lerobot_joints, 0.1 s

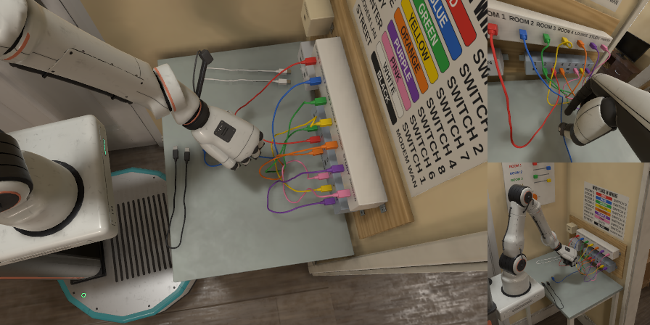R joints -15 11 142 91 -29 -16, 524 52 126, 16 18 -97, 69 -72 -2, 8, tips 21 45 176, 22 88 179, 9 62 105, -14 57 94, -30 55 85. Torso joints 556. Camera 451 -270 920, 7 32 -95, 97 -24 -1
{"j1.pos": -15.3, "j2.pos": 11.0, "j3.pos": 142.1, "j4.pos": 91.3, "j5.pos": -28.9, "j6.pos": -16.5, "grip.pos": 6, "thumb_x.pos": 21.4, "thumb_y.pos": 45.3, "thumb_z.pos": 176.4, "index_x.pos": 21.7, "index_y.pos": 88.1, "index_z.pos": 178.6, "middle_x.pos": 9.2, "middle_y.pos": 62.0, "middle_z.pos": 105.3, "ring_x.pos": -13.8, "ring_y.pos": 57.0, "ring_z.pos": 93.5, "little_x.pos": -30.0, "little_y.pos": 55.4, "little_z.pos": 84.8, "t1.pos": 555.9}

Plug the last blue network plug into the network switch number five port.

{"j1.pos": -11.7, "j2.pos": 10.8, "j3.pos": 143.8, "j4.pos": 71.6, "j5.pos": -23.2, "j6.pos": -10.4, "grip.pos": 6, "thumb_x.pos": 21.5, "thumb_y.pos": 44.9, "thumb_z.pos": 176.6, "index_x.pos": 21.5, "index_y.pos": 88.1, "index_z.pos": 178.6, "middle_x.pos": 9.2, "middle_y.pos": 62.0, "middle_z.pos": 105.4, "ring_x.pos": -13.8, "ring_y.pos": 57.1, "ring_z.pos": 93.7, "little_x.pos": -30.4, "little_y.pos": 55.9, "little_z.pos": 84.3, "t1.pos": 555.9}
